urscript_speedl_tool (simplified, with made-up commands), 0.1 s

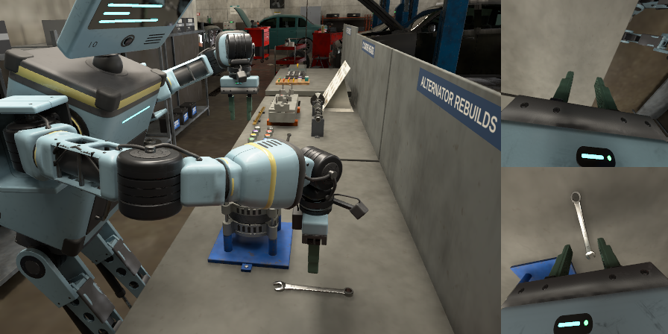R 123 473 635, 1 100 1, -17 1 -98, 48. L -36 285 1114, 0 100 0, -99 0 13, 40. Base. Camera 1397, -1 38 92, 100 2 0

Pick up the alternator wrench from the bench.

right: speedl(in_tool([0.007, -0.006, 0.127, -0.03, -0.01, 0.00]), a=5)
right: rq_move(176)
left: speedl(in_tool([0.000, 0.000, 0.000, 0.00, 0.00, 0.00]), a=5)
left: rq_move(162)
set_base([0.000, 0.000, 0.00])
